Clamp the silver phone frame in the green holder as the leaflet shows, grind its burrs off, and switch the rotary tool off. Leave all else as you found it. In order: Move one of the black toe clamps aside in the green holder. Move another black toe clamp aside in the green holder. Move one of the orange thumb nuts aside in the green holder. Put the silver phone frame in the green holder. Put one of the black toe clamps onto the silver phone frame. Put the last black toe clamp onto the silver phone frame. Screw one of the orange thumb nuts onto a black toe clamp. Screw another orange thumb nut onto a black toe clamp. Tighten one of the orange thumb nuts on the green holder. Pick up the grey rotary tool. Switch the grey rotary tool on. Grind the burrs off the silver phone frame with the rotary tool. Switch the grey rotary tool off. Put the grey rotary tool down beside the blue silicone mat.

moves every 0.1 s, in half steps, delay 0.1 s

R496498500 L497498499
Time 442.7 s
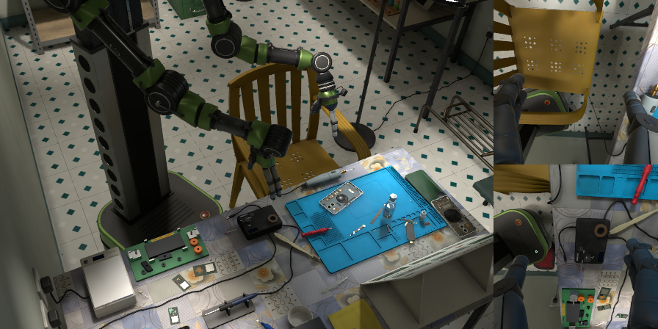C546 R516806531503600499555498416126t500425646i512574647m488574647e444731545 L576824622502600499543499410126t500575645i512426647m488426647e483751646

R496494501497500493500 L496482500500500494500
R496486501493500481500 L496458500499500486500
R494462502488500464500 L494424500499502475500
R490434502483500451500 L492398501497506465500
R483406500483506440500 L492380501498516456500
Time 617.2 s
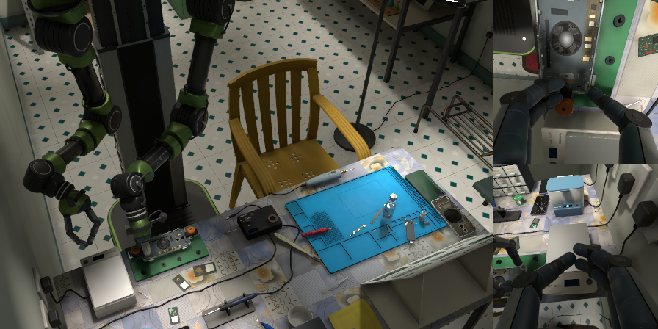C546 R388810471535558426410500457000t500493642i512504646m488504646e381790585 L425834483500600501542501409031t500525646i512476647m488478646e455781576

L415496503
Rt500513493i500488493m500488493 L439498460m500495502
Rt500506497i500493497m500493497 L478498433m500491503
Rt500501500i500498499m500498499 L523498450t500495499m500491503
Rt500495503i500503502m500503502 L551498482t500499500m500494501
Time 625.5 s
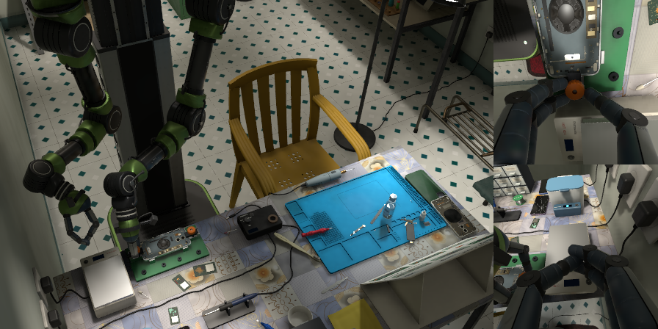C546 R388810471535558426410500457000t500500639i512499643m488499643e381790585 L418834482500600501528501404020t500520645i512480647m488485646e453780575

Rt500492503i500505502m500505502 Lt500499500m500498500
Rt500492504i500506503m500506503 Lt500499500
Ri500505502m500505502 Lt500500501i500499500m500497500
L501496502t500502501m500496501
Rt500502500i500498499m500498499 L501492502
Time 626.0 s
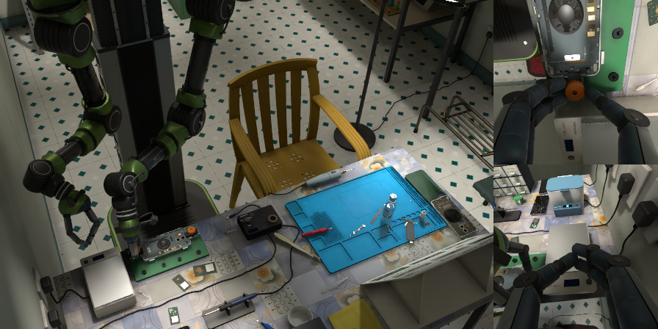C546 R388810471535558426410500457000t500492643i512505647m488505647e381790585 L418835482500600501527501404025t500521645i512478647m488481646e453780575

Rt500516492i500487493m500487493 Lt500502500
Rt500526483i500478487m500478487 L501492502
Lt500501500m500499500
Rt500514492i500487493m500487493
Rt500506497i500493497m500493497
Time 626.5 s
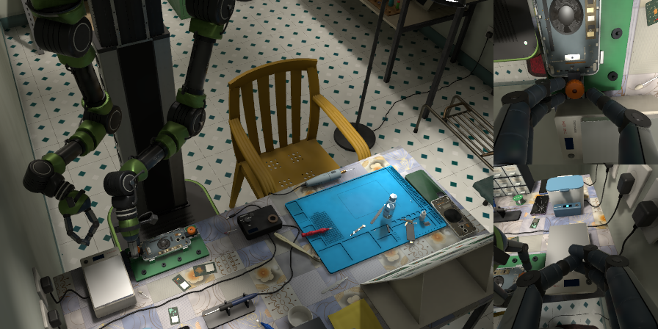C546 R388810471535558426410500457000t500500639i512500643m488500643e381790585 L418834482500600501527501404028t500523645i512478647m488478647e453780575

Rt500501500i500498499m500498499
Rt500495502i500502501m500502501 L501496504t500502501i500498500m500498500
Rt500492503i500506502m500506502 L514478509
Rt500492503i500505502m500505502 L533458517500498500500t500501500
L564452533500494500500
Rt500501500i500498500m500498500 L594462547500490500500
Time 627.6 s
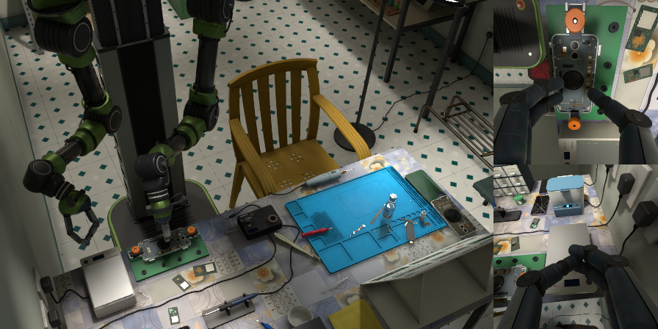C546 R388810471535558426410500457000t500500639i512500643m488499643e381790585 L443826494500600500536500407032t500525645i512476647m488476647e464787589

Rt500501499i500498499m500498499 L578502540500490500500
Rt500495502i500502501m500502501 L564504533
Rt500492504i500506503m500506503 L551510525
Rt500492503m500505502 L532508515499498498500
L516504509
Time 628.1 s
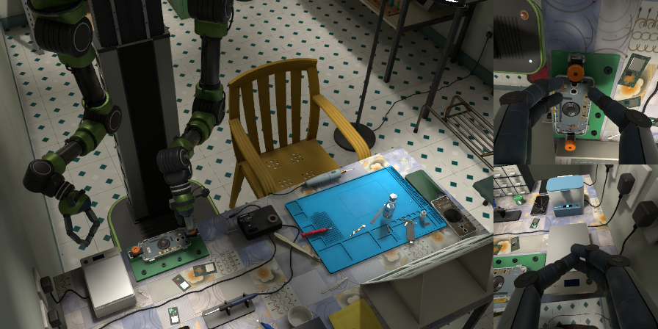C546 R388810471535558426410500457000t500495641i512503646m488503646e381790585 L457827501499600500541500409032t500525645i512476647m488476647e470790598

Rt500501500i500498499m500498499
Rt500516492i500487493m500487493
Rt500526484i500478487m500478487
Rt500523485
Rt500513492i500487493m500487493 L501506504
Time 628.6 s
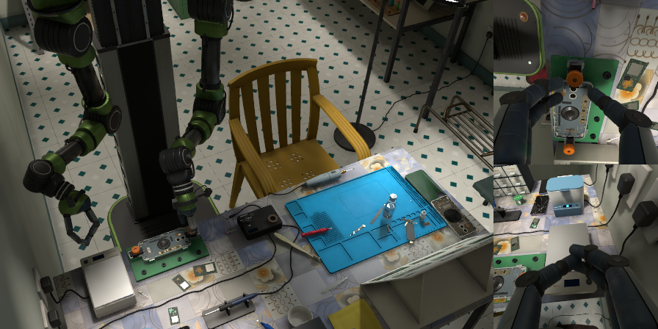C546 R388810471535558426410500457000t500500639i512500643m488500643e381790585 L458827501500600499542499409032t500525645i512476647m488476647e470790600

Rt500506497i500493497m500493497 L507520508502500499500
Rt500501500i500498499m500498499 L511532511502498499500
Rt500495502i500503501m500503501 L510538509
Rt500492504i500506503m500506503 L507532506
Rt500492503i500505502 L501520504
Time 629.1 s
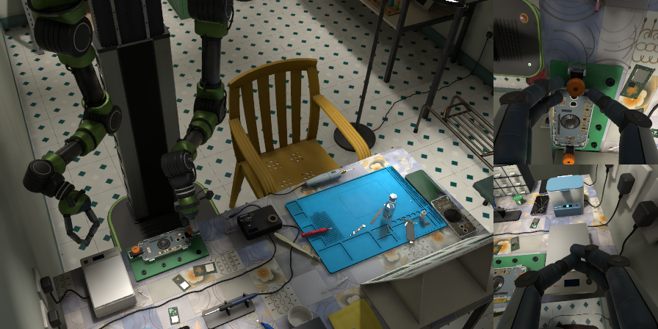C546 R388810471535558426410500457000t500497640i512502645m488502645e381790585 L460832502500600500543500410032t500525645i512476647m488476647e471791601

Rt500493503
Rt500501500i500498499m500498499
Rt500516492i500487493m500487493
Rt500526484i500478487m500478487
L501498504
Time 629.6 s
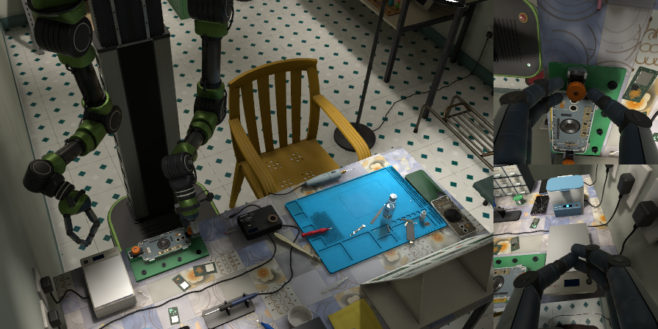C546 R388810471535558426410500457000t500497640i512502644m488502644e381790585 L460834502500600500543500410032t500525645i512476647m488476647e471791602

Rt500513492i500488493m500488493 L513498523
Rt500506497i500494497m500494497 L522498539
Rt500500501i500498500m500498500 L493500526
Rt500494503i500503502m500503502 L455500494
Rt500491504i500505503m500505503 L454500454t500499500
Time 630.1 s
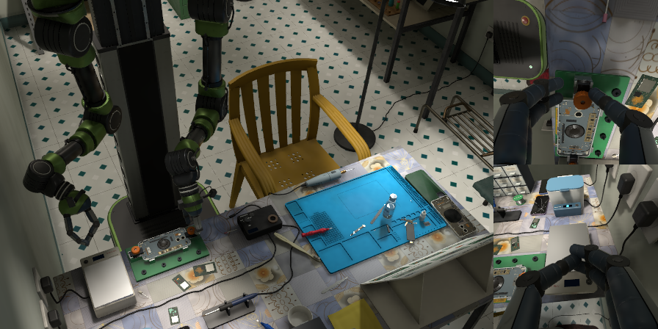C546 R388810471535558426410500457000t500498640i512501644m488501645e381790585 L461834506501600500543500410035t500527646i512476647m488476647e472791606

L479500431t500495499
L520498447t500494499
Rt500502499i500498499m500498499 L546496480t500498500
Rt500516492i500487493m500487493 L558496511i500505499
Rt500526484i500478487m500478487 L562500525t500501500i500512498
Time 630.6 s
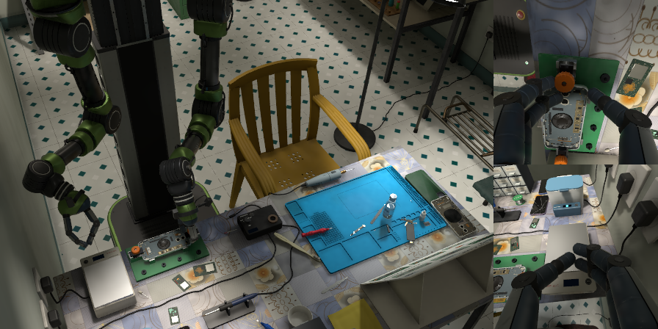C546 R388810471535558426410500457000t500493642i512504646m488504646e381790585 L460834498500600501543501410037t500524645i512465648m488476647e470790597

Rt500523485m500481488 L526500528i500514498
Rt500514492i500488493m500488493 L487500527501500497500i500512498m500508499
Rt500507496i500493496m500493496 L464500516500486500500i500502500m500512498
Rt500501500i500498499m500498499 L469500508500470500500i500498500m500510498
Rt500495502i500503501m500503501 L486500503500456500500m500503499
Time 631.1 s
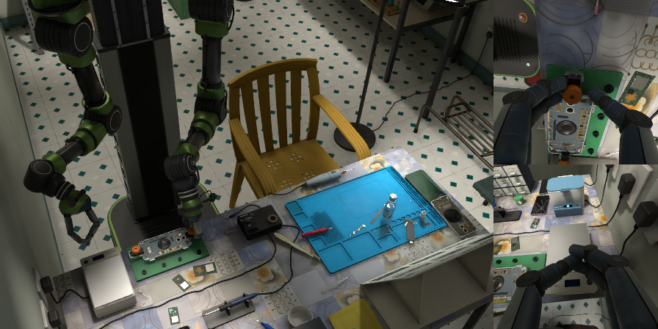C546 R388810471535558426410500457000t500499639i512500644m488500644e381790585 L461834502500600500546500411030t500525645i512479646m488476647e471791601

Rt500491504i500505503m500506503 L496498501500450500500m500499500
Ri500505502 L499498503500448500500i500499500
L501500502500448500500m500498500
Rt500502499i500498499m500498499 L501498502500450500500
Rt500516492i500487493m500487493 L501498502499454498500m500499500
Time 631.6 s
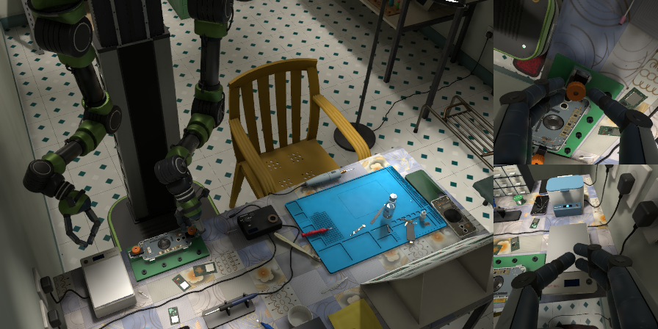C546 R388810471535558426410500457000t500491643i512506646m488506647e381790585 L460834502500600500574500433032t500525645i512477646m488477646e469790597

Rt500526484i500478487m500478487 L501498502499466498500
hold
Rt500513492i500487493m500487493
Rt500506497i500493497m500493497
Rt500501500i500498500m500498500
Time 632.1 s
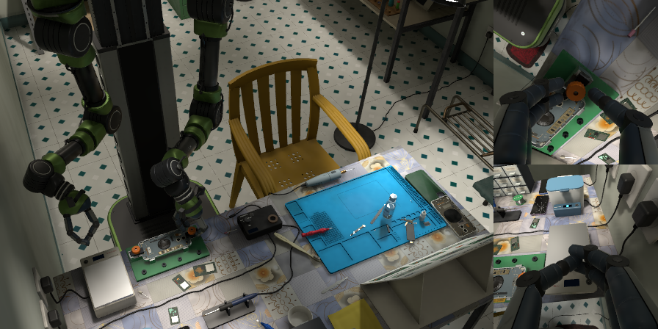C546 R388810471535558426410500457000t500499640i512501644m488501644e381790585 L460834502500600500585500447032t500525645i512477646m488476646e468789594

Rt500495503i500502502m500502502
Rt500491503i500505502m500505502 Lt500495500i500505500m500504500
Rt500492503i500505502
Rm500504501 Lt500495500m500504500
Rt500502500i500498499m500498499 Lt500495500i500505500m500504500
Rt500516492i500487493m500487493 Lt500500499m500504500
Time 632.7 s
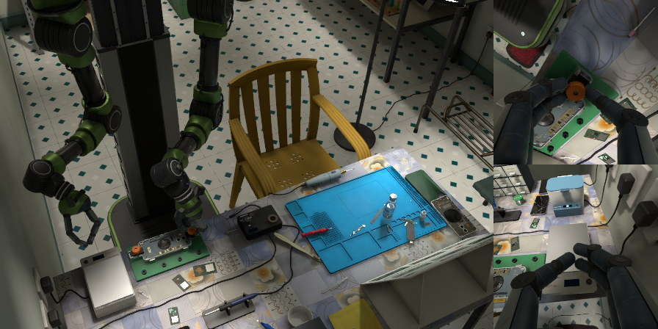C546 R388810471535558426410500457000t500491643i512506647m488505646e381790585 L460834502500600500585500447023t500521646i512481646m488480646e468789594

Rt500526484i500478487m500479487 Lt500501500i500505500m500504500
Rt500523485m500481488 Li500499500m500504500
Rt500514492i500487493m500487493 Li500499500m500504500
Rt500506497i500493497m500493497 Lm500504500
Rt500501500i500498500m500498500 Lt500495499i500504499m500503499
Rt500495502i500503501m500502501 Lt500486495i500512496m500509496
Rt500491504i500506503m500505503 Lt500483493i500514495m500512495
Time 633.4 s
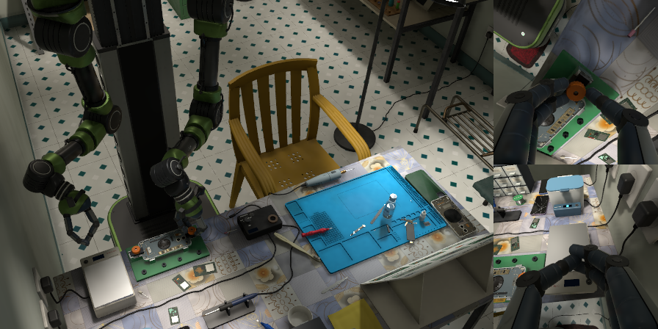C546 R388810471535558426410500457000t500499640i512501644m488501644e381790585 L460834502500600500585500447020t500521646i512483647m488485647e468789594

Rt500492503i500505502m500505502 Lt500482492i500515494m500514494
Lt500479491i500517493m500516493
Rt500502499i500498499m500498499 Lt500478490i500518492m500518492
Rt500516492i500487493m500487493
Rt500526484i500478487m500478487
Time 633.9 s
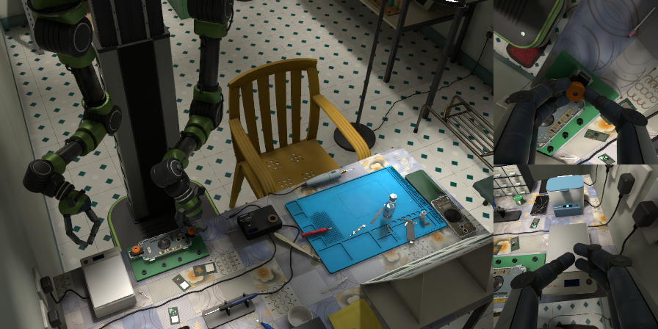C546 R388810471535558426410500457000t500491643i512505646m488505646e381790585 L460835502500600500585500447016t500518645i512485646m488486646e468789594

Li500517493
Rt500513492i500487493m500488493
Rt500506497i500493497m500493497
Rt500501500i500498499m500498499
Rt500495503i500503502m500503502
Rt500491504i500506503m500506503
L499496503
hold
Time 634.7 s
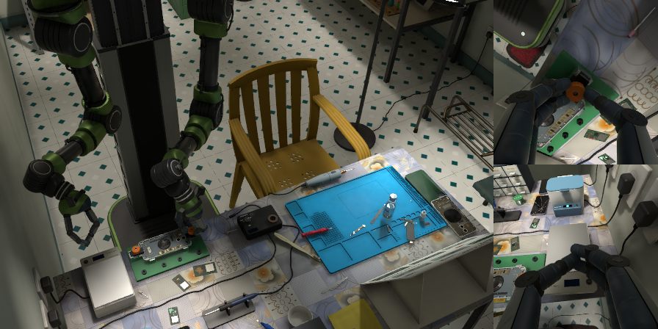C546 R388810471535558426410500457000t500497640i512502645m488502645e381790585 L460835502500600500585500447016t500518644i512485646m488486646e468789594

Rt500502500i500498499m500498499
Rt500516492i500487493m500487493 Lt500477489i500519492m500518492
Rt500526484i500478487m500478487 Lt500474487i500521490m500521490
Rt500523485 Lt500471485i500523489m500523489
Rt500514492i500487493m500487493 L499496503500502500500t500470483i500524488m500524487
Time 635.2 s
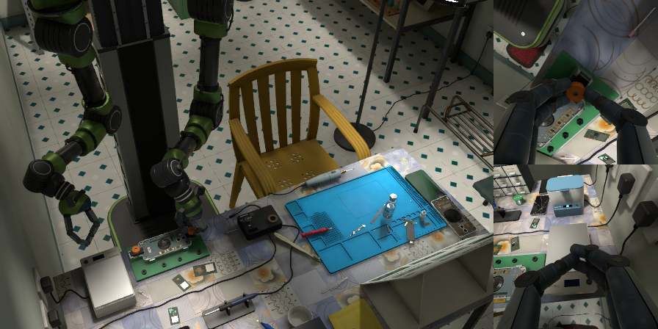C546 R388810471535558426410500457000t500498640i512501644m488501644e381790585 L460835502500600500585500447015t500518644i512486646m488487646e468789594

Rt500506497i500493497m500493497 L499496503500514500500m500524488
Rt500501499i500498499m500498499 L498496501500528500500
Rt500495502i500502501m500502501 L498496501500540500500
Rt500492504i500506503m500506503 L499496503500544500500
Rt500492503 L499496503500546500500
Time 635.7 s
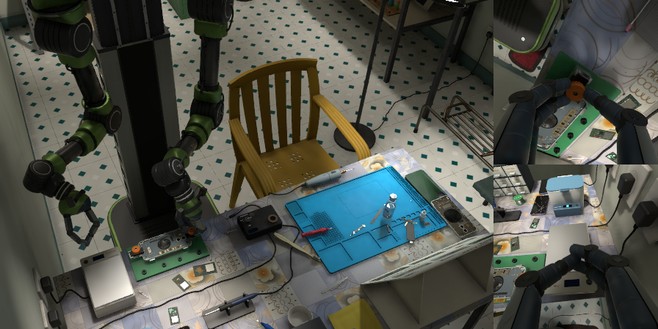C546 R388810471535558426410500457000t500498640i512501644m488501644e381790585 L460835502500600501578500438014t500518644i512485646m488488645e468789595

L499496503498548501500
Rt500501500i500498499m500498499 L499496503498548501500
Rt500516492i500487493m500487493 L500496504498548501500
Rt500526484i500478487m500478487 L501496504500540500500t500471484i500526487m500521489
Rt500523485 L501496504500530500500
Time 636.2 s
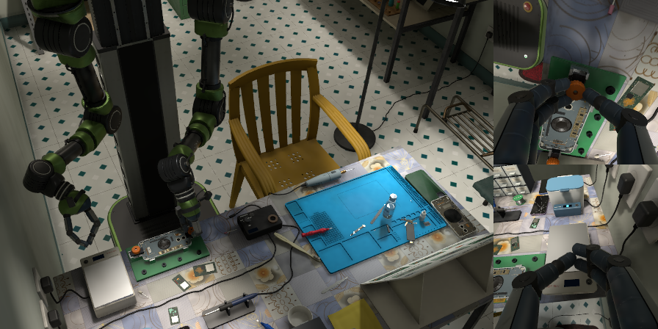C546 R388810471535558426410500457000t500495641i512502645m488502645e381790585 L460835502500600500555500416014t500517644i512485646m488489645e470790600

Rt500513492i500488493m500488493 L501496504500522500500
Rt500506497i500493497m500493497 L501498502500496500500
Rt500501500i500498499m500498499
Rt500495503i500503502m500503502
Rt500492504i500506503m500506503
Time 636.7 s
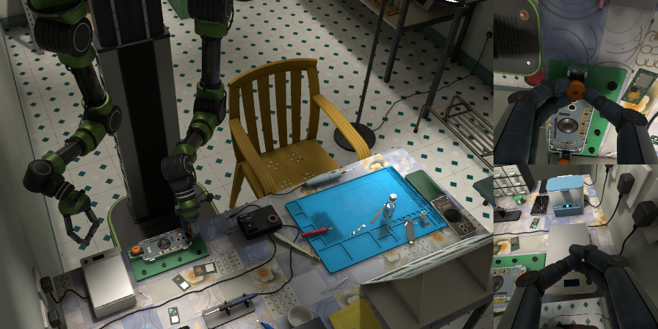C546 R388810471535558426410500457000t500499639i512500644m488500644e381790585 L460835502500600501547501412014t500517644i512485646m488489645e470790600

Rt500492503i500505502
Lt500479491i500519492m500515493
Rt500498501i500501500m500501500 Lt500494498i500506498m500505498
Rt500512495i500490495m500490495 Lt500501500i500499500m500499500
Rt500524487i500480489m500480489 Lt500502500i500498500m500498500
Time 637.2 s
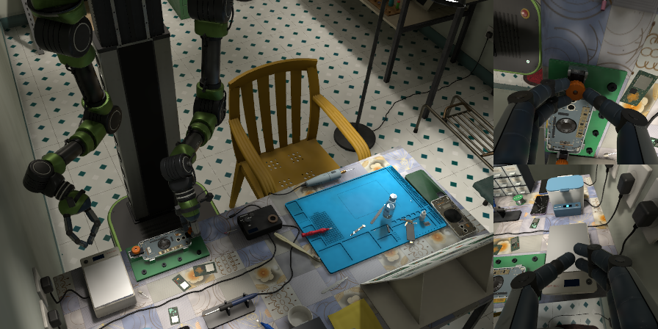C546 R388810471535558426410500457000t500491643i512505646m488505647e381790585 L460835502500600501548501412016t500518644i512483646m488488646e470790600

Rt500526483i500478487m500478487 Lt500503500i500497500m500497500
Rt500517489i500485491m500485491
Rt500508495i500491495m500491495
Rt500502499i500497499m500497499 Lt500499500m500499500
Rt500497502i500501501m500501501 Lt500498500
Rt500491504i500506503m500506503
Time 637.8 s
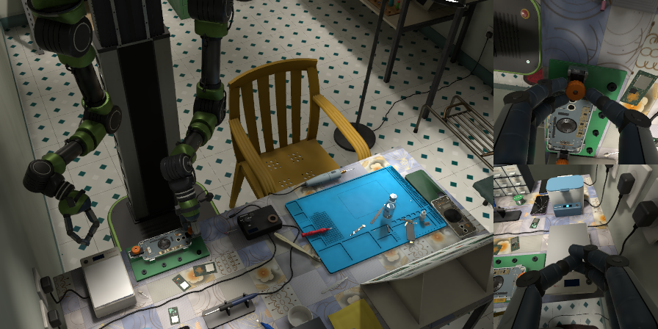C546 R388810471535558426410500457000t500499639i512500644m488500644e381790585 L460835502500600501548501412022t500521644i512480646m488484646e470790600

hold
L501494502m500499499
L499492503t500499499
Rt500511494i500491495m500491495
Rt500524486i500481489m500481489 Lm500501500
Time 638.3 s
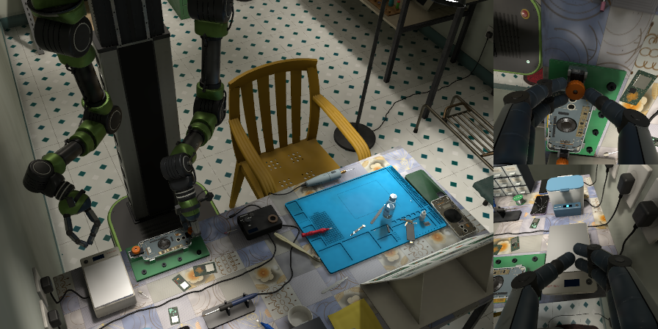C546 R388810471535558426410500457000t500491643i512505646m488505647e381790585 L460834502500600501548501412021t500520644i512480646m488483645e470790600

Rt500526483i500478487m500478487
Rt500516491i500485492m500485492 L501498502
Rt500508496i500491496m500491496
Rt500502500i500497499m500497499
Rt500496502i500501501m500501501 Lt500499500
Rt500493503i500505502m500505502 L503492503498500501500t500504501i500494500m500492501
Rt500478508i500522508m500522508 L513470510491496504500t500513501i500487500m500484501
Rt500450510i500553509m500553509 L524448516480486508500t500514501m500485501
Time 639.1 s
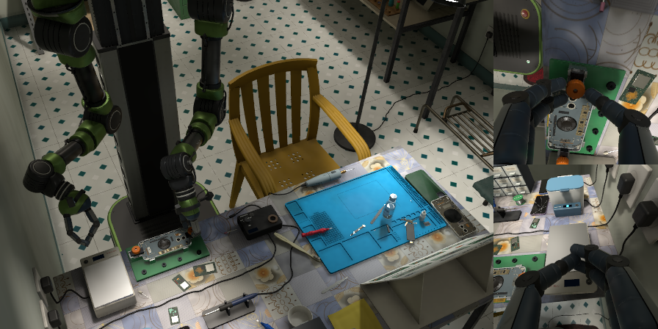C546 R388810471535558426410500457000t500497640i512503646m488503646e381790585 L460833502500600500548500412026t500522644i512477646m488480646e470790600

Rt500435504i500559504m500559504 L540434525466462522500t500509501
Rt500450497i500552494m500548496 L554434533455440539500m500495500
Rt500471494m500529492 L568444538450418552500
R504496505500498500500 L576454541447406562500
R518492508503488501500i500504497m500508496 L583464542448400565500
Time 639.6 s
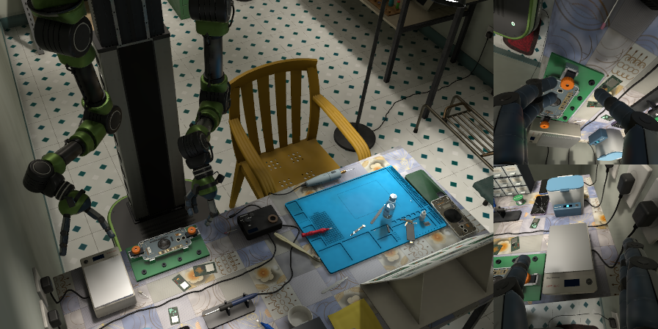C546 R388810471535558426410500457126t500426646i512573649m488571650e381790585 L469821507483594471576494435049t500534645i512467646m488467646e474792615

R534488515503478503500 L586470544446398566500
R544484519506472504500 L589474547448396565500
R549482521506468504500t500501500 L592478548446396566500
R551480521506468504500i500500499m500505496 L593484551446396566500
R551482521506468504500 L594488553444398565500
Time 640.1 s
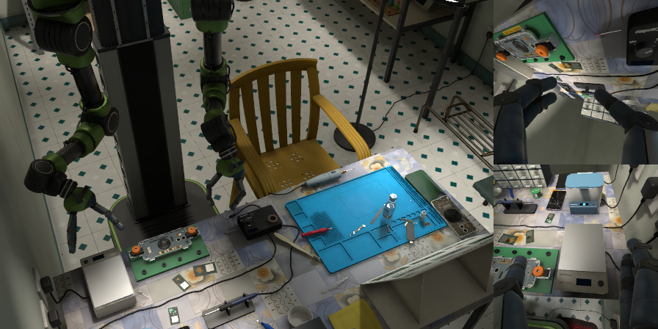C546 R396807474545561434418500443126t500424645i512575647m488573649e379790583 L487815514482565426597525499049t500534645i512467646m488467646e472789638

R546482518506470504500m500501498 L593494556442398566500
R541486516506474504500m500500499 L594498558439398565500
R526490511m500499500 L594504560437400564500
R513494506503490501500 L594508560434400562500
L592510560430402562500
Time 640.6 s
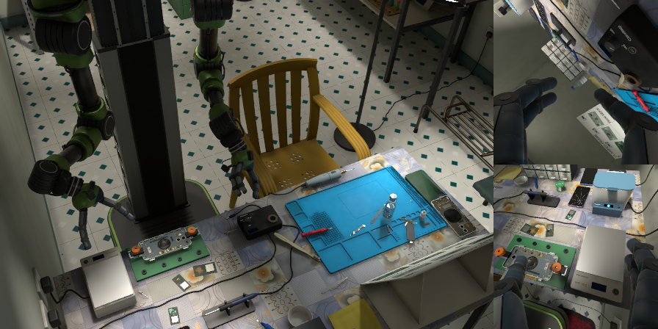C546 R404805477554564445429500430126t500425645i512574646m488574647e376791578 L507814525522529407559572537049t500534645i512467646m488467646e465783654

L592510560427402561500
L592512560425404560500
L591512557421406557500
L588510554419408556500
L587510552415410553500
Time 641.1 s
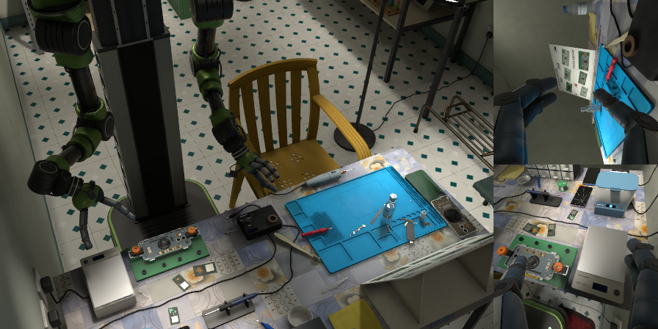C546 R404804478554564446430500429126t500425645i512574646m488574647e376791577 L527815537573506432502599510049t500534645i512467646m488467646e462781656

L585510553415410551500
L584512551412412550500
L582516550409412548500
L579520548407414547500
L575524548408416545500
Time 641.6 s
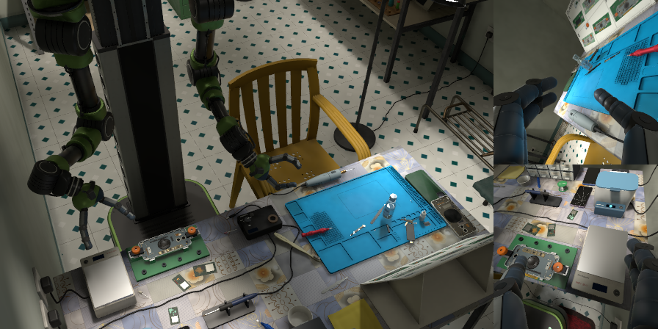C546 R404804477554564446430500429126t500425645i512574646m488574647e376791577 L545818549598511484482581445049t500534645i512467646m488467646e461785647

L570526548409420542500
L565526545414424538500
L559526541419430534500
L551526538427438529500
L545524534436444523500
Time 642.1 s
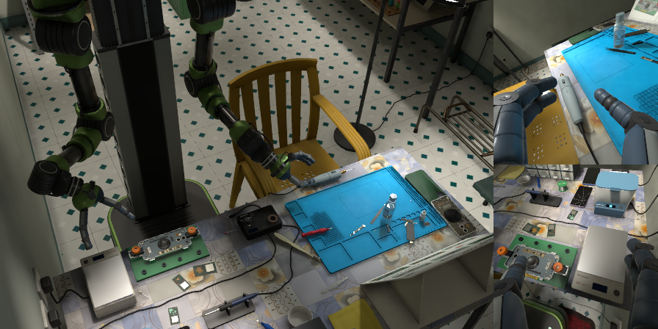C546 R404804477554564446430500429126t500425645i512574646m488574647e376791577 L559824558589540521508531405049t500534645i512467646m488467646e460788636

L540522531445452517500
L538522530455458516500
L535520529469468510500
L531516524483478507500
L520512518
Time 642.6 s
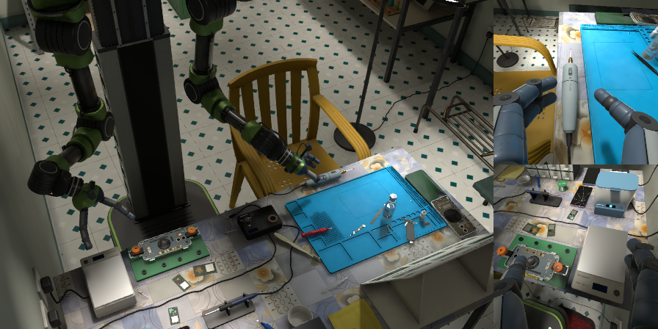C546 R404804477554564446430500429126t500425645i512574646m488574647e376791577 L567829565575559530536501407049t500534645i512467646m488467646e461790629

L510506509498494501500
hold
hold
hold
L500502504
L507520508500498500500
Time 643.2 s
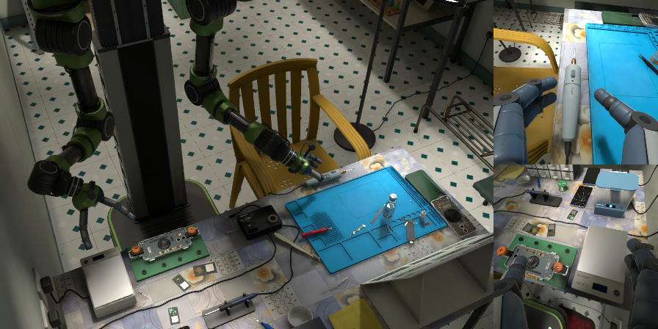C546 R404804477554564446430500429126t500425645i512574646m488574647e376791577 L569830566573560532540500408049t500534645i512467646m488467646e462790627

L517540515
L521554515500496500500
L521556515
L518548512
L513538510
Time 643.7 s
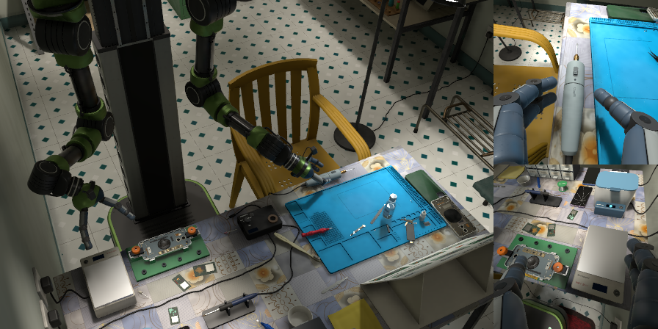C546 R404804477554564446430500429126t500425645i512574646m488574647e376791577 L572838568573560533542500409049t500534645i512467646m488467646e463790625

L507524506
hold
hold
L500500500500500500500
hold
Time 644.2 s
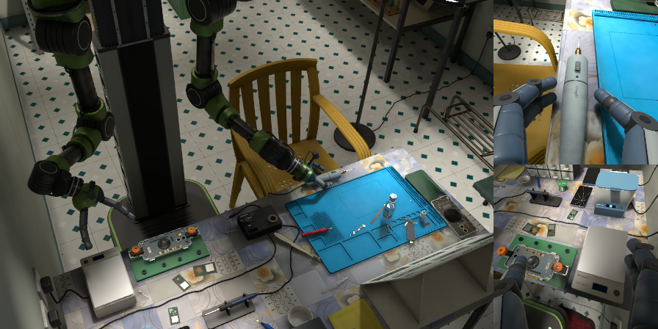C546 R404804477554564446430500429126t500425645i512574646m488574647e376791577 L573843569573560533542500409049t500534645i512467646m488467646e464791624

hold
Lt500495500i500505500m500504500
L499498503
Lt500495500i500505500m500505500
Lt500495500i500505500m500504500
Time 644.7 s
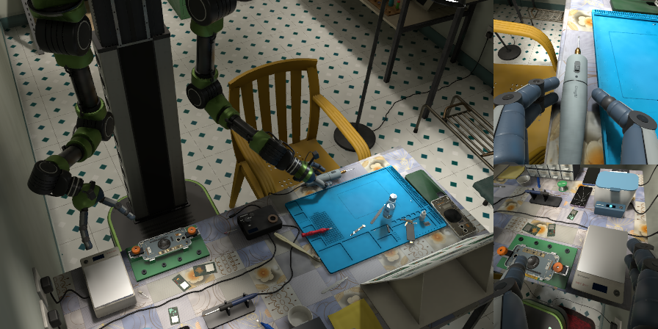C546 R404804477554564446430500429126t500425645i512574646m488574647e376791577 L573843569573560533542500409042t500530645i512471646m488470646e464791624

Lt500495500i500505500m500504500
Lt500495500i500505500m500504500
Lt500495500i500505500m500504500
Lt500495500i500505500m500504500
Lt500501500i500500501m500501500
